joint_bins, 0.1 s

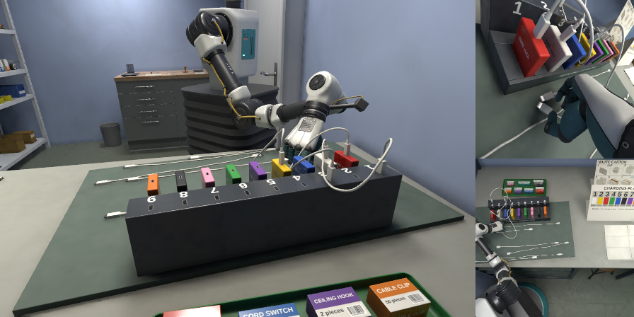R joints 34 0 79 -39 -105 75, 520 -337 35, 0 0 -100, 4 -100 0, 11, tips 18 29 106, 17 66 108, 7 43 74, -10 41 66, -21 39 59. Torso joints 335. Base. Camera 797 -934 347, -59 70 -39, 77 64 -2

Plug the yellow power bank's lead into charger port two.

127 128 128 129 129 127 29 128 128 128 128 128 128 128 128 128 128 128 128 128 128 128 128 128 128 128
